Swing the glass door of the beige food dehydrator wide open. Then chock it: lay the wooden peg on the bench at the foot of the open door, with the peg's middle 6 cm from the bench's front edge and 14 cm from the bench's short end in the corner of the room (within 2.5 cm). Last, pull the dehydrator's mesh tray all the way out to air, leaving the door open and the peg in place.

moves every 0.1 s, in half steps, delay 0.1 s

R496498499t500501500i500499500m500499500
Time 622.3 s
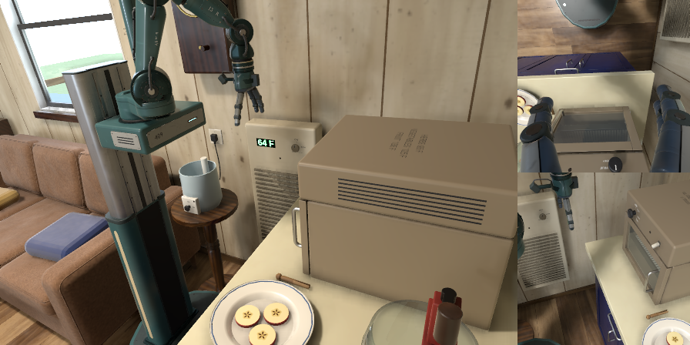C526 R490573492500600500549500587106t500437622i510562623m490562623e443486479

R498506490498500496500t500509500i500491500m500491500
R501518474497500492500t500512500i500488500m500488500
R506530454492500488500t500511499i500489499m500489499
R508542437489500482500t500508499i500490499m500490499
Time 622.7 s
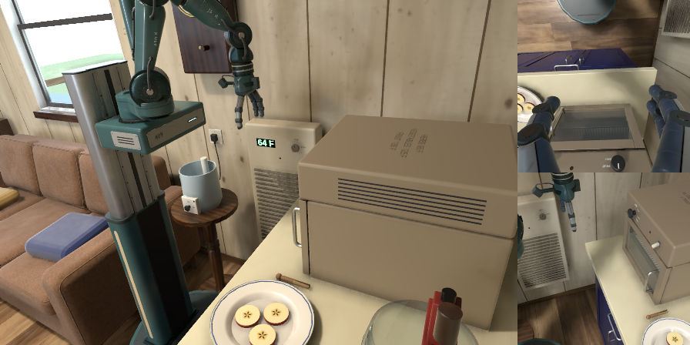C526 R491576488504600498549500587091t500446623i510552624m490552624e443486479

R512550424488500478500t500507500i500489500m500489500
R513554417486500477500t500506500i500488500m500488500
R513556414485500475500t500506500i500488500m500488500
R513556417486500474500t500507500i500488500m500488500e515532468
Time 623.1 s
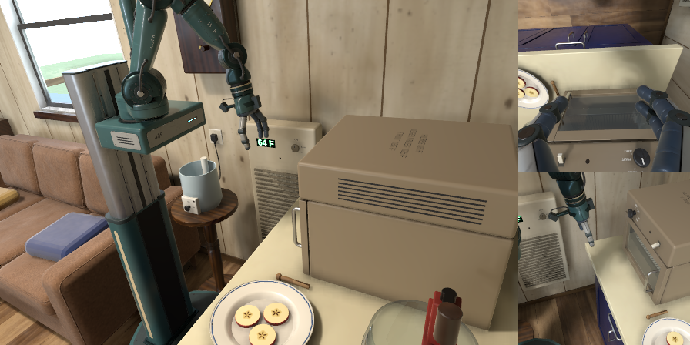C526 R495587472519597488549501587070t500454622i510540623m490540623e446487475

R513554423487500475500t500507500i500488500m500488500e499552462
R510552423487500475500t500508500i500489500m500489500
R510552423487500475500t500509500i500495500m500495500
R514554421486500474500t500509500i500495500m500495500e465588476
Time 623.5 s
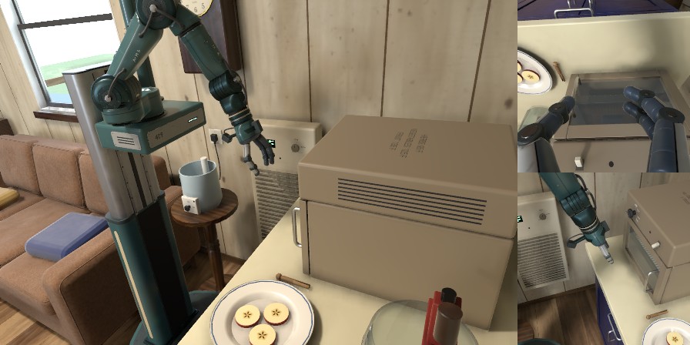C526 R498599455535591480549500587049t500463622i510527623m490527623e447498468

R517556421487498475500t500511500
R522556425490498481500t500506499i500493499m500493499
R519550431494500486500t500501500i500499500m500499500
R521544441497500492500t500504499i500498499m500498499
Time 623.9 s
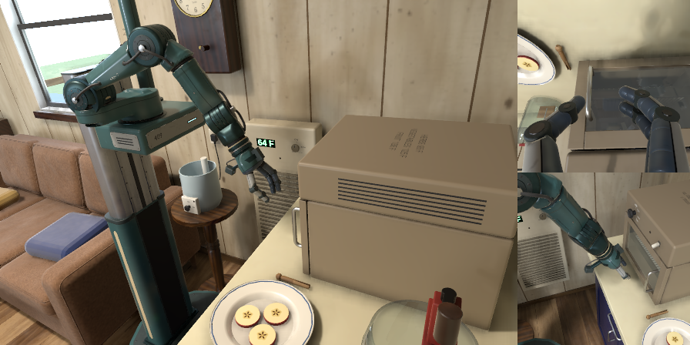C526 R502612438548584473549500587034t500473622i510522623m490522623e441517463

R519534452t500514497i500492498m500492498
R515524465t500501500i500501500m500501500
R509516478t500499501i500503501m500503501
R504506490
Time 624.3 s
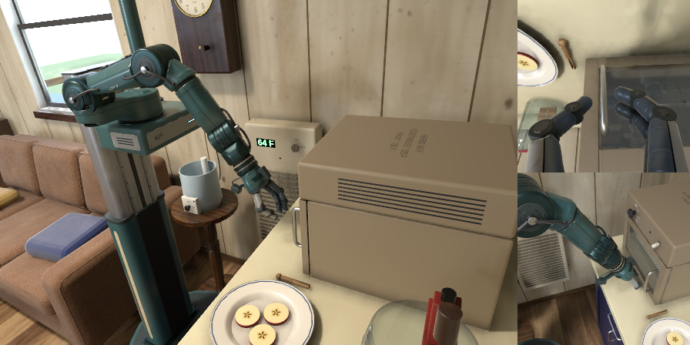C526 R505619429550582473549499587025t500479621i510519622m490519622e441528457

R500500500499500499500
R499498501
hold
hold
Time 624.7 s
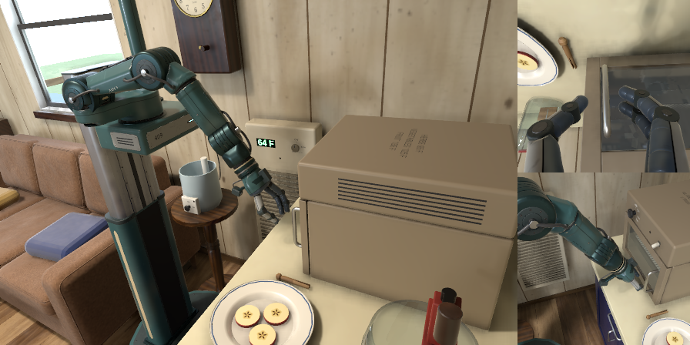C526 R506619428550582472549500587032t500476622i510523623m490523623e442529457

R512500495t500503500i500497500m500497500
R525502490t500505500i500495500m500495500
R533504484t500505500i500495500m500495500
R533504484t500505500i500495500m500495500
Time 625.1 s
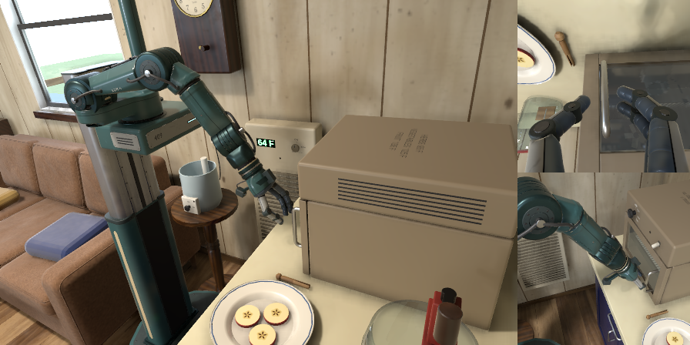C526 R509620427550582472549500587026t500479622i510520623m490520623e444530455

R528504487499502499500t500505500i500495500m500495500
R518502492t500505500i500495500m500495500
R507500495t500505500i500495500m500495500
Rt500505500i500495500m500495500
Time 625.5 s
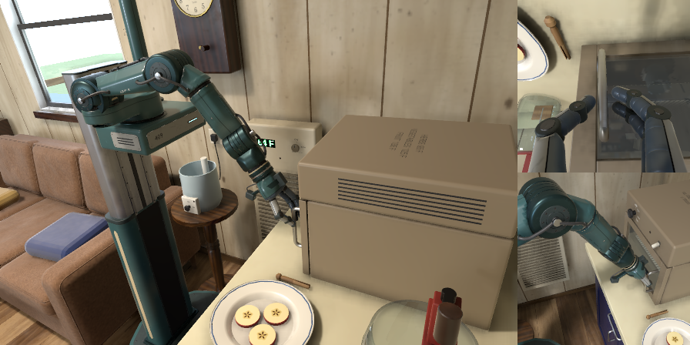C526 R515621424550582472549500587015t500485622i510514623m490514623e450531453

R499498501t500505500i500495500m500495500
Rt500505500i500495500m500495500
Rt500505500i500495500m500495500
Rt500500499i500499500m500495500
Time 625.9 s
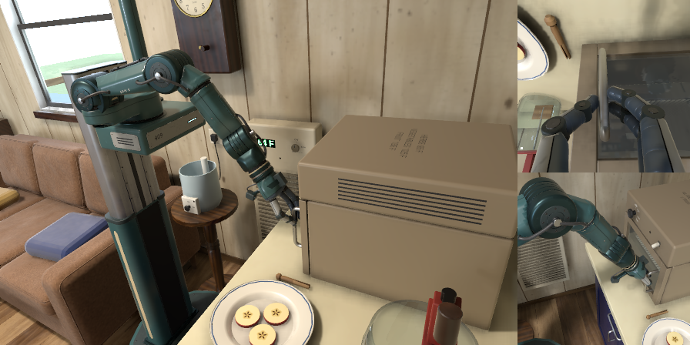C526 R515621424550582471549500587005t500489623i510510624m490509623e450531453

Rt500499499m500495499
Rt500509496i500492497m500495498
Rt500517492i500487494m500491495
Rt500522489i500483492m500488493
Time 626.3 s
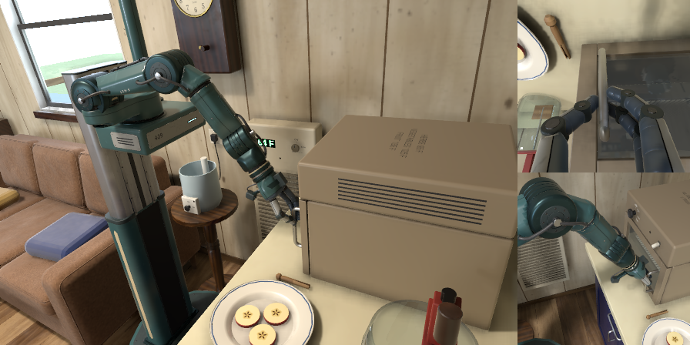C526 R515621424550582471550500587001t500490622i510509624m490503622e450531453

hold
Rt500519490i500482491m500493496
R496498504t500513494i500486494m500498499
R484498515500506500500
R468498530500512500500
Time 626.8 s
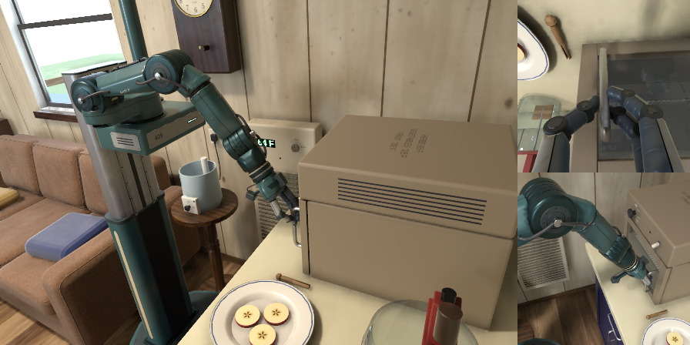C526 R515621424550582472550500587000t500492622i510509623m490500620e450531453

R449500548499518501500t500516492i500485493m500496498
R437500564499524501500t500518490i500484492m500495497
R435500576500528500500t500519489i500482491m500493496e483478560
R438500581500530500500e498474562
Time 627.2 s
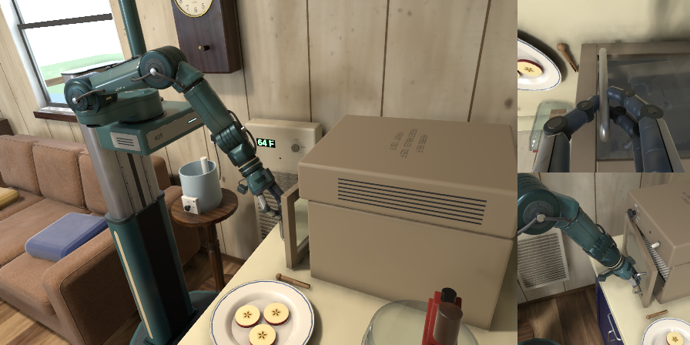C526 R505621432546582465560500580000t500492622i510509623m490500620e444529461

R446500586500530500500m500494497e512472565
R451500590500532500500m500495497e522472568
R458500594500532500500e535472572
R464500597499530501500e545482578
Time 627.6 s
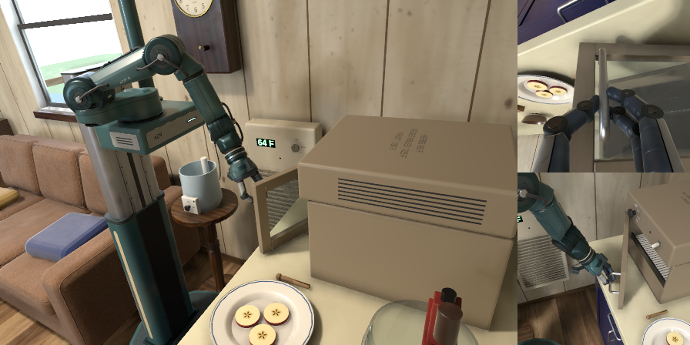C526 R492621450537582456577499564000t500492622i510509623m490499620e446523475

R473500599499530501500e545486584
R480500600499530501500e543492587
R488500603500530500500
R494500602500532500500m500496499
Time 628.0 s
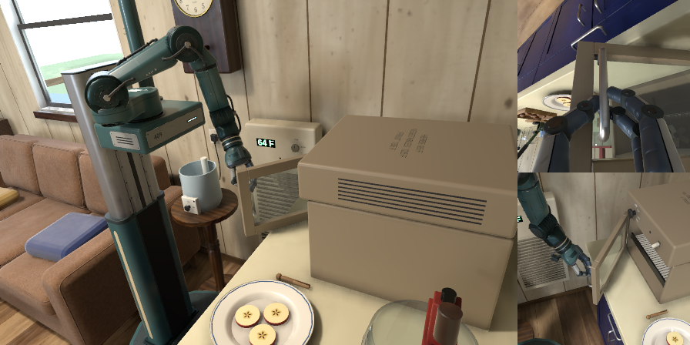C526 R485621470526582449589500545000t500492622i510509623m490499620e454520492

R500498605500532500500m500494497
R508500604501530501500
R515500603501530501500
R521498599500532500500
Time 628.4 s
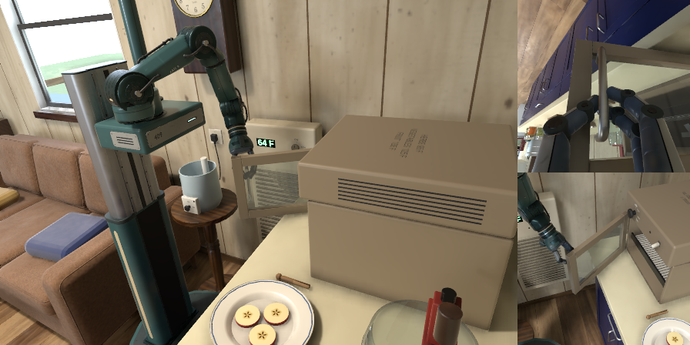C526 R485621492514582444597500524000t500492622i510509623m490498619e459522507

R528500598500532500500
R535500596501530501500
R540500593501530501500
R547500588500530500500
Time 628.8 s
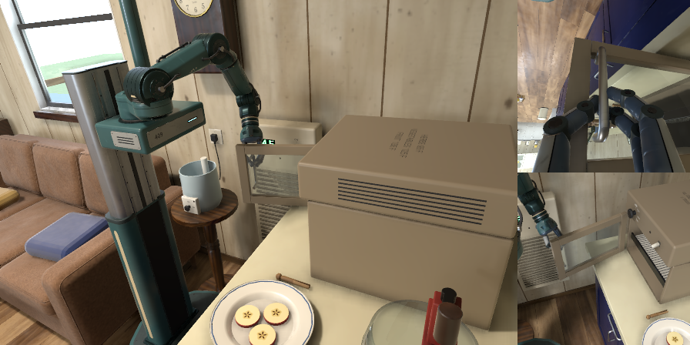C526 R491621516499582442600500498000t500492622i510509623m490498619e469531522

R551498581500528500500
R552498574501526499500e549552541
R546500560501524499500
R539498546500520500500
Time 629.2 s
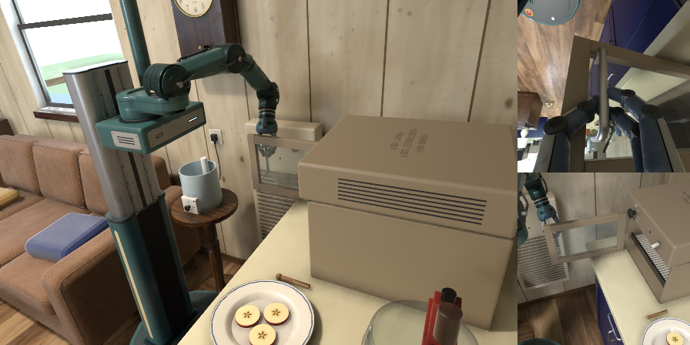C526 R501621531488582443598500479000t500493621i510509623m490498619e477539529

R529498534500514500500
R520498523501508499500
R508498512501504499500
Rt500517491i500480491
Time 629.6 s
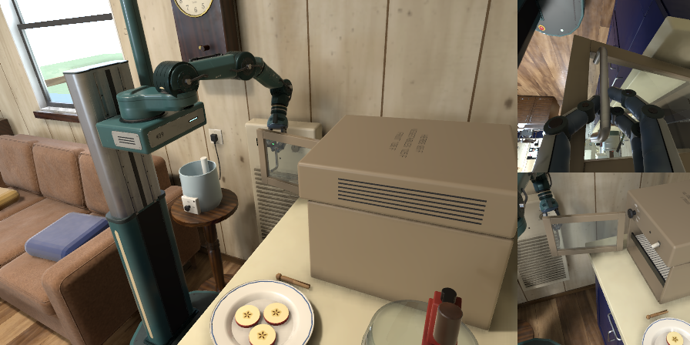C526 R509621539481582445595500468000t500493621i510510623m490498619e483544535

hold
hold
Rt500508496i500489496m500497499
Rt500499500i500499500m500499500
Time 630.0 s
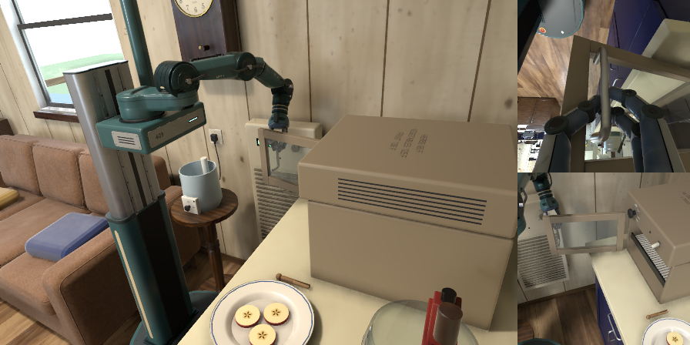C526 R509621540481582446595500467000t500492622i510511624m490498620e484545535

R497500497t500498500i500501500m500501500
R498500496t500498500i500502500m500503500
R500498497t500497500i500503500m500504500
R501494499t500493500i500508499m500513501
R505484507507498498500t500488500m500516502
R504468517514494496500t500490500m500515503
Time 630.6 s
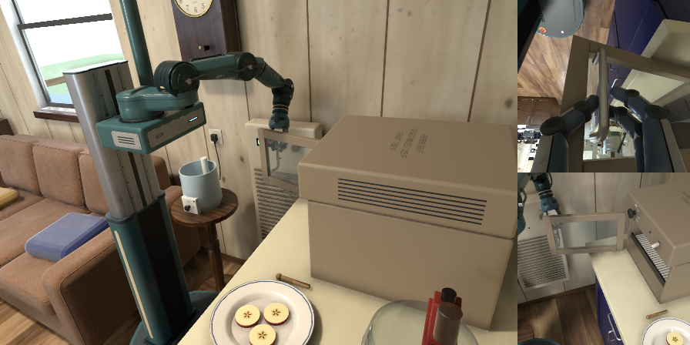C526 R510621540481582446595500468006t500488622i510514624m490503620e484545535

R504450520518488495500t500495500m500510502
R504436520522484493500i500501500m500506501
R503426508527480494500m500504501
R501420496527476497500
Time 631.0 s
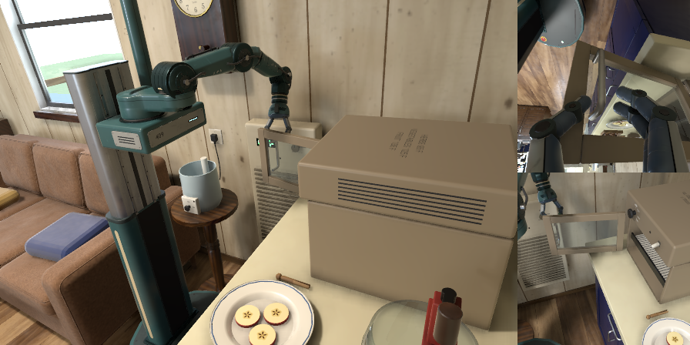C526 R512611544488589456597500475025t500479622i510520623m490517622e481536531

R499422486524472497500e470442449
R497428476523472499500e469450442
R492442458520470499500
R488458438517468499500
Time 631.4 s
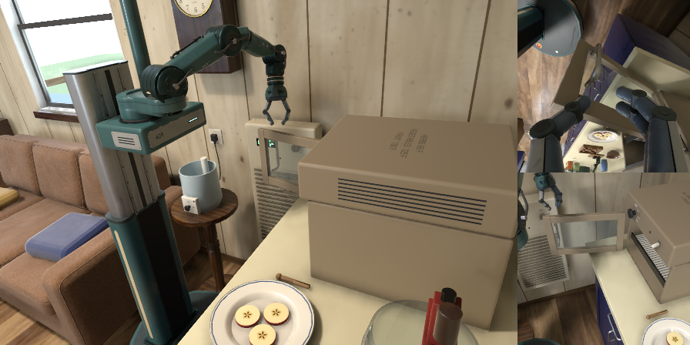C526 R512595542498596472600501495026t500479622i510520623m490520623e474522519

R483476417513466501500
R481488402510466504500
R480496396507468504500
R482502395506468503500
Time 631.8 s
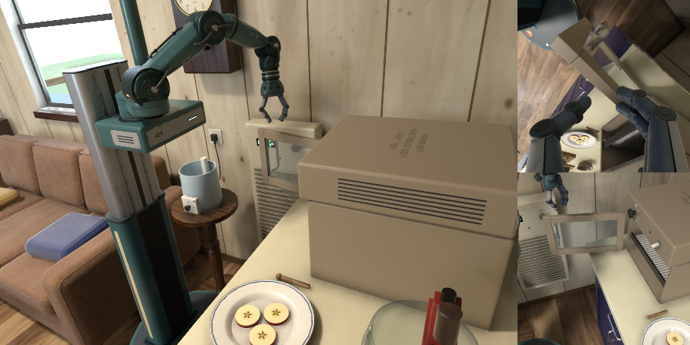C526 R510589526503598482598501520026t500479622i510520623m490520623e465512503

R482510395503470503500
R483516396500472503500
R485522397499476501500
R486528399496478502500e485504454
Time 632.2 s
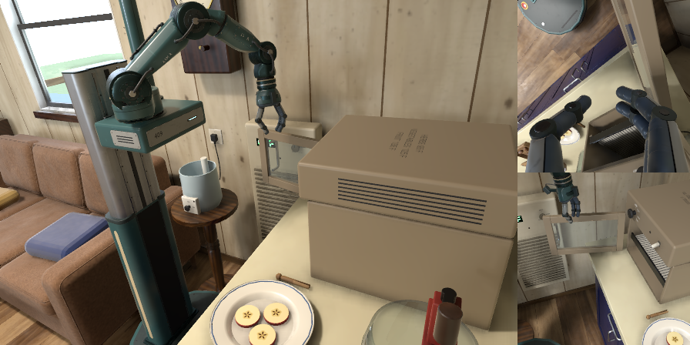C526 R507591503505599486591501542026t500479622i510520623m490520623e458507490

R488534400493480502500e489512458
R489538401493480502500
R491538403493482502500
R491538403493482502500
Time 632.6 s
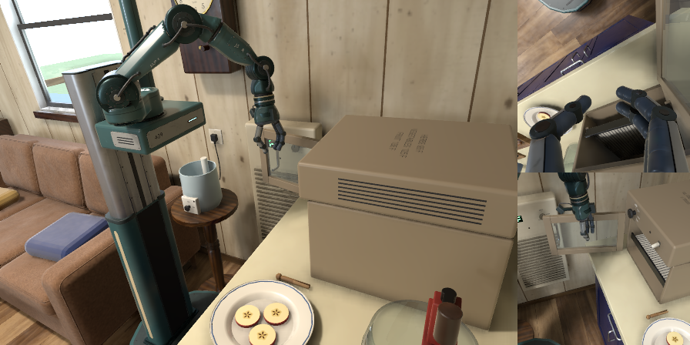C526 R504599481506598483583505556026t500479622i510520623m490520623e456508480

R489538401492482500500
R489540401492482500500
R489538401492482500500
R491538403492482500500
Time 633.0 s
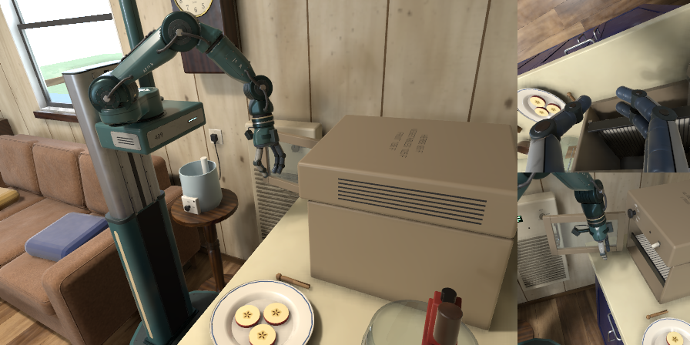C526 R503607460507597479575509566026t500479622i510520623m490520623e457512470

R489538404492482500500e497532449
R489538404492482500500e496534451
R488538403492482500500e499538448
R491540403493482499500e501540445
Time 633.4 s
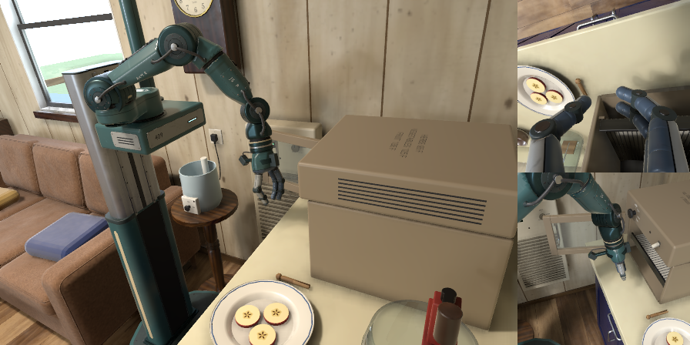C526 R501617436510596474563514576026t500479622i510520623m490520623e458521457

R498546407494484500500e503546446
R504554415494486500500
R513562431494490500500
R523568448496494499500
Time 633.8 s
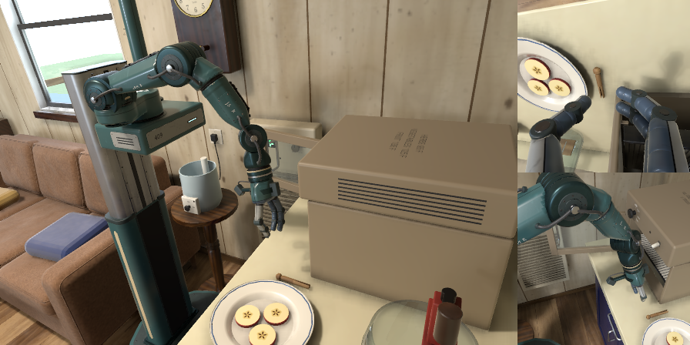C526 R501628416512595472554518582026t500479622i510520623m490520623e460532446

R526564465
R524554476
R519538485
R514526491
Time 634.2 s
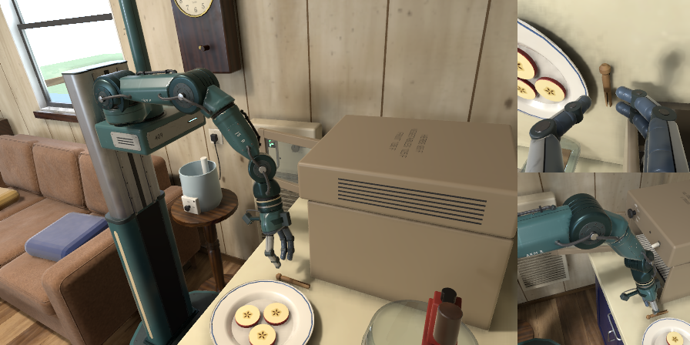C526 R506640409512595471553519583026t500479622i510520623m490520623e465543442

R506512497
hold
R499498501
hold
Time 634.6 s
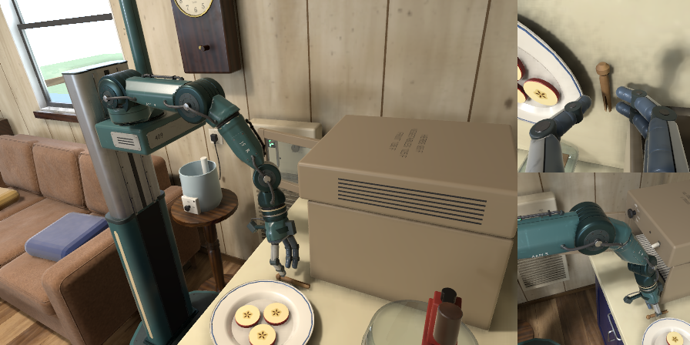C526 R507644408513595471553519583026t500479622i510520623m490520623e466547442

R499500501
R499504501
R500508503500498500500
R500508503
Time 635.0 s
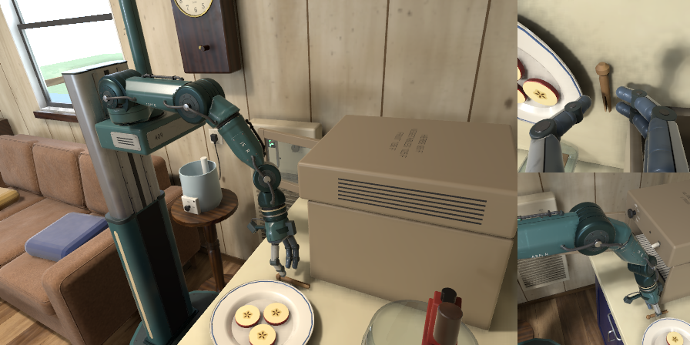C526 R508645408513595471553519583026t500479622i510520623m490520623e466547442

R500508500
R500510500
R499510501
R497510503
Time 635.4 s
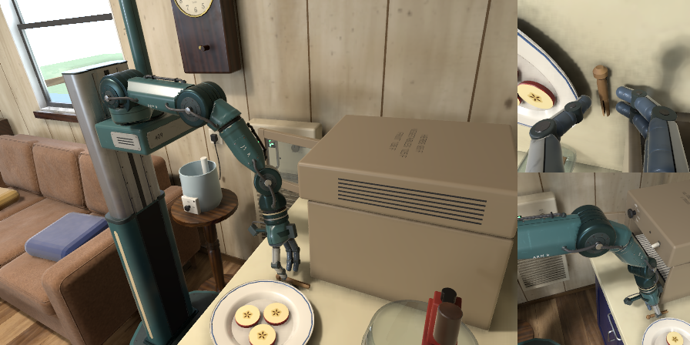C526 R508647408513595471552519583026t500479622i510520623m490520623e467550442

R499508501
R499510501
R497510500
R497510500
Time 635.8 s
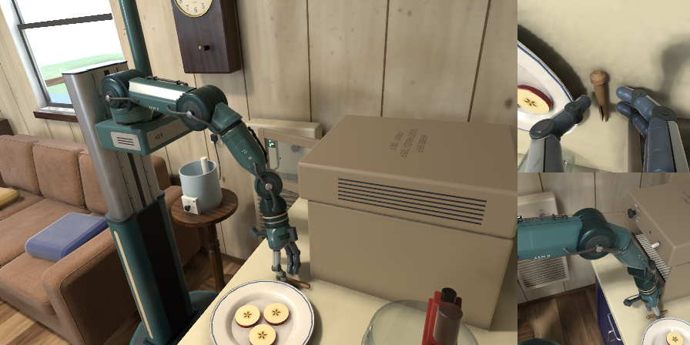C526 R508649408513595471552519583026t500479622i510520623m490520623e467552442

R497498500
hold
hold
hold
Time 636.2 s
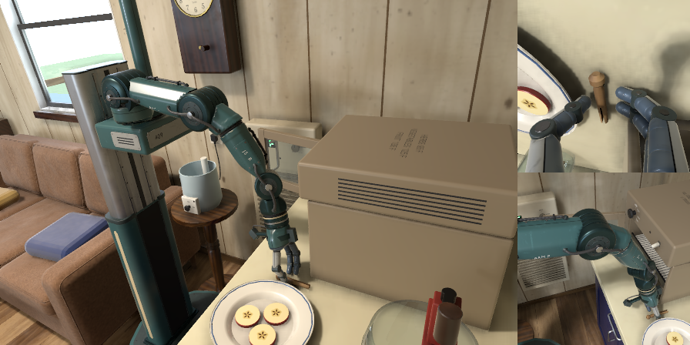C526 R508650408513595471552518583025t500479622i510519623m490520623e467552442

hold
hold
R497500500t500504500i500496500m500495500
R496500499501500501500
R496502496504498501500t500504500i500496500m500495500
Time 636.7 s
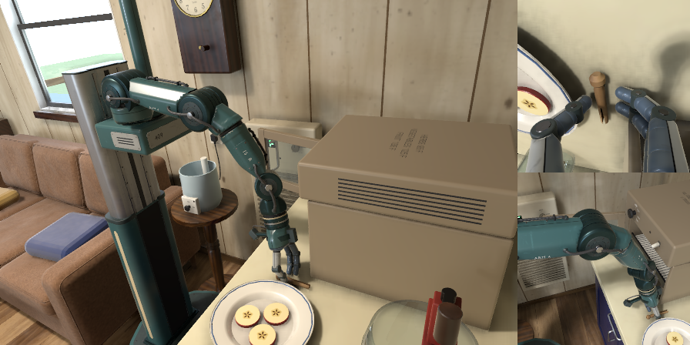C526 R508650408513595471552519583022t500481622i510518623m490518623e467552442

R497502497507498501500t500504500i500496500m500495500
R496502499510498504500t500504500i500496500m500495500
R494504500512498505500t500504500m500495500
R489504503516498506500t500504500i500497501m500495500
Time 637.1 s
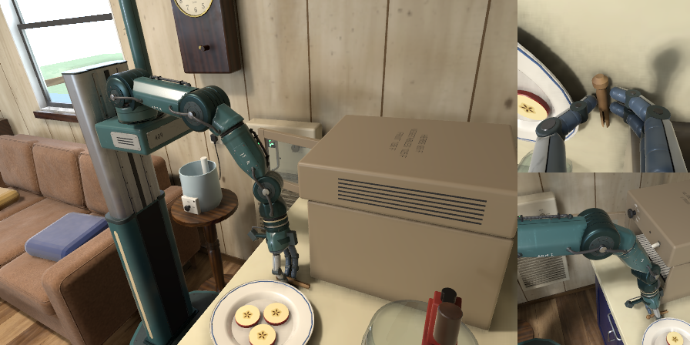C526 R507650407511597477551514585012t500486622i510513622m490512623e469551440

R483502507519496509500t500504500i500497501m500495500
R482502511520496507500t500499500i500500501m500499500
R481504512520496507500t500503499m500498499
R484504512517496508500t500507497i500497498m500495497
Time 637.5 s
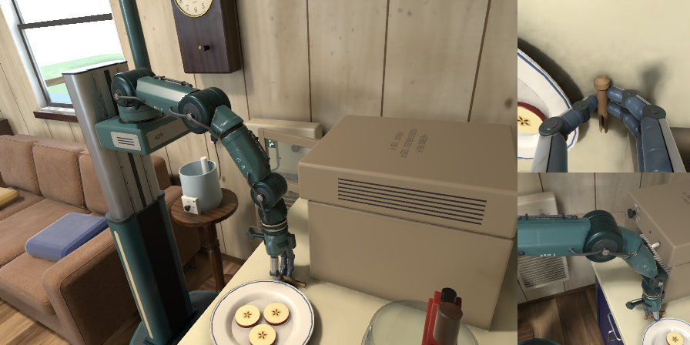C526 R505651409506599491548505587009t500487622i510510623m490510624e469552437

R489502509512498505500t500510496i500496498m500493497
R493502505507500501500
R494502503503500500500i500495498
hold
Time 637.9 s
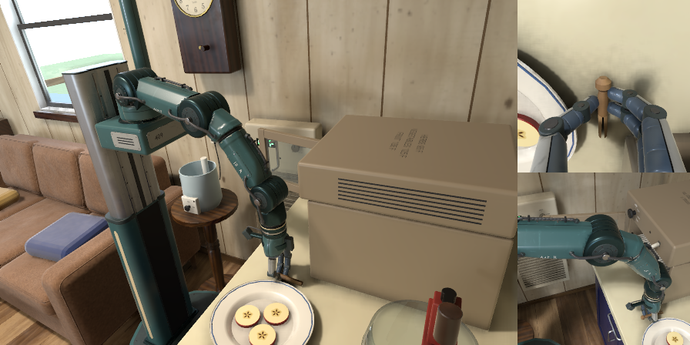C526 R503651410504600498547500588007t500488622i510510622m490509623e468553436

R497500503i500494498
hold
hold
R497480503
R496460504500498500500
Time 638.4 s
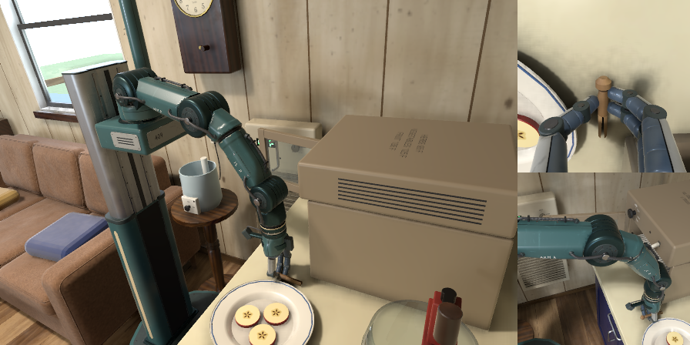C526 R503651410503600498547500588007t500488621i510510622m490509623e468553436

R483442509500492500500t500505498i500496498m500495498
R471436520500482500500
R463446529500472500500t500506498
R464462540500466500500t500507498i500495498m500494498
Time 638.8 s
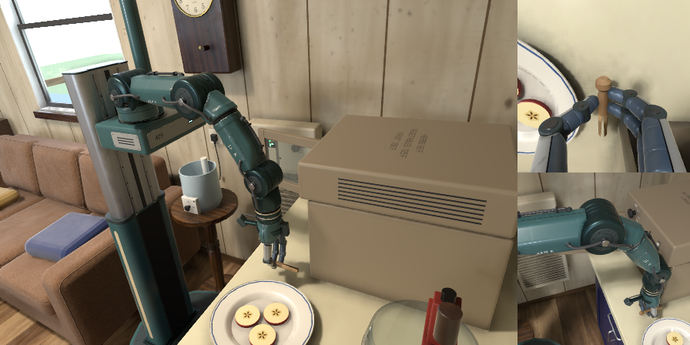C526 R500640412504600498541500591007t500488622i510510622m490509623e466540436

R485482556500464500500t500508497i500494498
R509494567501464501500m500493498
R525502577501464501500t500507497i500495498m500494497
R530504581500464500500t500505498i500496499m500495498
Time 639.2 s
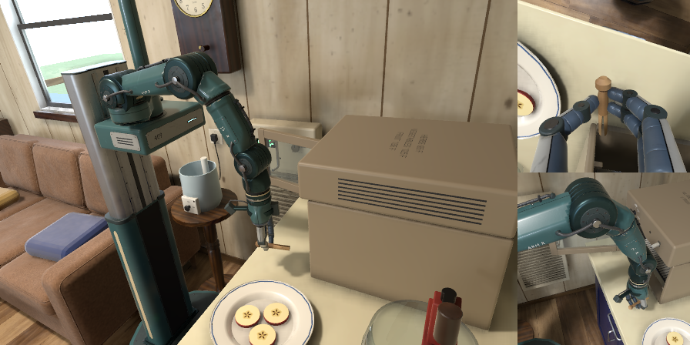C526 R497635423504600499516500599007t500488622i510510622m490509623e465532440

R528504582500464500500
R528504582501464501500
R530506581501464501500
R531506579501462499500
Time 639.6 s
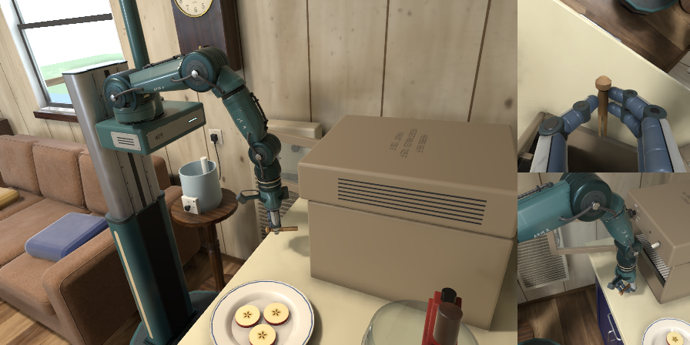C526 R504637443503600501486500599007t500488622i510511623m490509623e474532453

R531504579501462499500
R530504578500464500500
R532508578500464500500
R540510579501464499500
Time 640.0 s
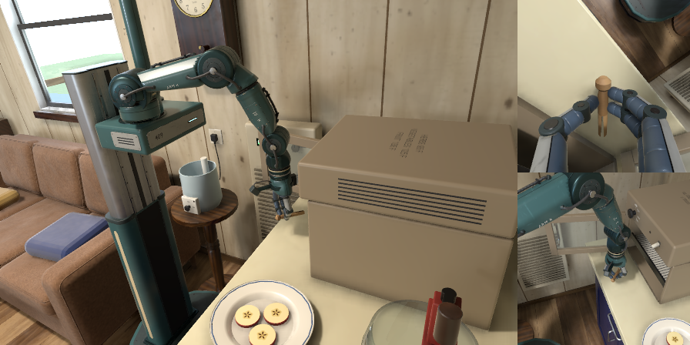C526 R511638458503600502462500592007t500488622i510510623m490509623e478533462

R545512578501464499500e527528551
R548516575500464500500e527534551
R546516568500466500500e528536547
R543518560501472499500
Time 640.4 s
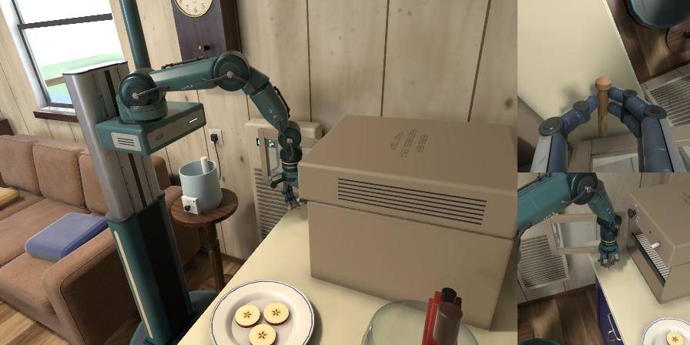C526 R521641475502600503438499579007t500488622i510510623m490509623e484538473

R529530542501480499500
R515538525501488499500
R503534511
R499524501
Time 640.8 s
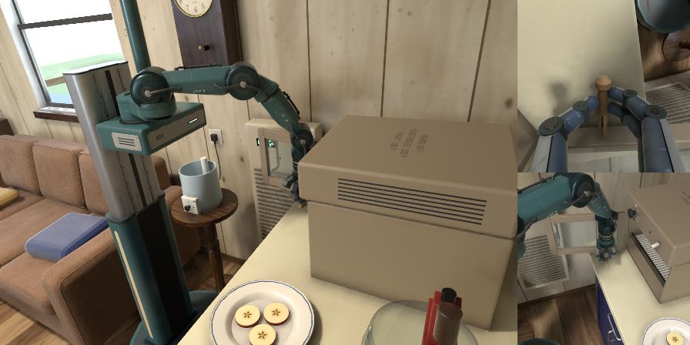C526 R528649485502600504426499567007t500488622i510510623m490509623e489548480

R497512500
R497502500499500499500
Rt500506498i500495498
Rm500496499
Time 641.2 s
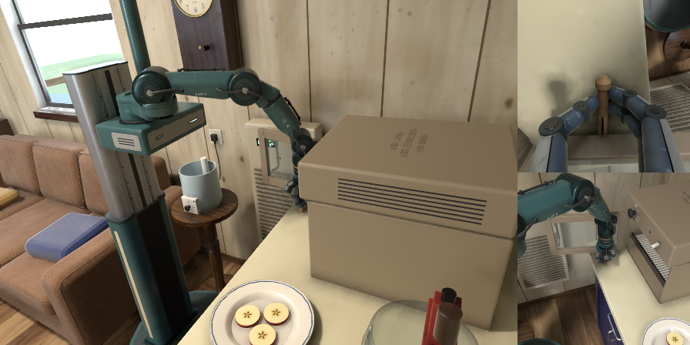C526 R528651485503600503426500567007t500488622i510510623m490509623e490550481

hold
hold
Rt500503499i500497499m500498499
Rt500499500i500499500m500499500
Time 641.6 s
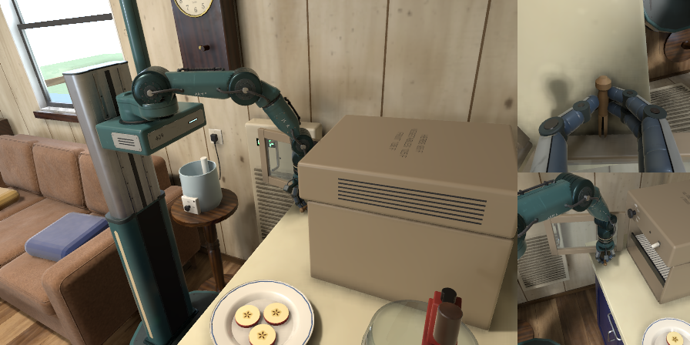C526 R528651485503600503426500567007t500488622i510510622m490510623e490550481

Rt500498500i500502500m500501500
Rt500497500i500503500m500503500
Rt500496500i500504500m500504500
R497494497t500492500i500508500m500511500
